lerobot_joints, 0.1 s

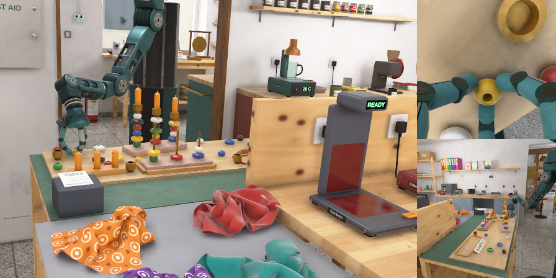R joints 25 32 70 38 -88 111, 559 -151 31, 0 0 -100, -68 -73 0, 24, tips 0 -19 152, 18 10 152, -19 11 152. Torso joints 735. Base. Camera 2102 446 525, -96 -7 -26, -9 99 6
{"j1.pos": 25.2, "j2.pos": 32.3, "j3.pos": 69.9, "j4.pos": 37.9, "j5.pos": -88.2, "j6.pos": 111.3, "grip.pos": 16, "thumb_x.pos": 0.0, "thumb_y.pos": -19.4, "thumb_z.pos": 151.9, "index_x.pos": 17.8, "index_y.pos": 10.3, "index_z.pos": 152.4, "middle_x.pos": -18.6, "middle_y.pos": 10.7, "middle_z.pos": 152.1, "t1.pos": 735.1, "forward.pos": 0.0, "left.pos": 0.0, "turn_left.pos": 0.0}

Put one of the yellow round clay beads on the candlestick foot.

{"j1.pos": 25.2, "j2.pos": 33.0, "j3.pos": 75.0, "j4.pos": 38.0, "j5.pos": -92.8, "j6.pos": 114.7, "grip.pos": 6, "thumb_x.pos": 0.0, "thumb_y.pos": -7.4, "thumb_z.pos": 145.9, "index_x.pos": 0.8, "index_y.pos": 0.3, "index_z.pos": 143.4, "middle_x.pos": -2.1, "middle_y.pos": 1.7, "middle_z.pos": 143.1, "t1.pos": 735.2, "forward.pos": 0.0, "left.pos": 0.0, "turn_left.pos": 0.0}
